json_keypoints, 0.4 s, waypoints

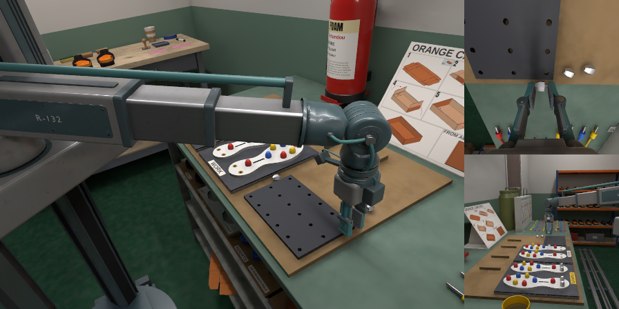R 701 259 48, 1 0 -100, 51 86 1, 23. Base. Camera 740 -208 525, -46 70 -54, 87 47 -12
{"arm": {"points": [700.1, 258.7, 168.1, 690.5, 241.0, 47.9, 712.4, 277.6, 48.3]}, "base": [0.0, 0.0, 0.000]}

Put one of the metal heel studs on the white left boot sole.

{"arm": {"points": [678.7, 338.7, 174.3, 675.4, 332.0, 54.1, 686.6, 348.5, 54.6]}}
